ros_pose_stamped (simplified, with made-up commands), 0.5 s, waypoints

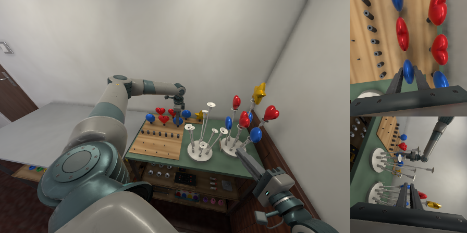R 499 86 240, 52 84 -12, 6 10 99, 9. L 601 542 67, -1 0 -100, 80 60 0, 35. Base. Head 46 38. Camera 114 65 649, 54 57 -62, 72 -69 0
right_pose: {position: {x: 0.4995, y: 0.0863, z: 0.2399}, orientation: {x: 0.205, y: 0.719, z: 0.638, w: 0.181}}
right_gripper: {position: 0.0095}
left_pose: {position: {x: 0.6006, y: 0.5416, z: 0.0668}, orientation: {x: -0.449, y: -0.893, z: 0.001, w: 0.003}}
left_gripper: {position: 0.0355}
base: {forward: 0.0000, left: 0.0000, turn_left: 0.000}
head: {pan: 0.806, tilt: 0.663}

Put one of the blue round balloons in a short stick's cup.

right_gripper: {position: 0.0098}
left_pose: {position: {x: 0.6029, y: 0.5338, z: 0.1082}, orientation: {x: -0.457, y: -0.889, z: 0.002, w: 0.004}}
left_gripper: {position: 0.0346}
head: {pan: 0.803, tilt: 0.663}
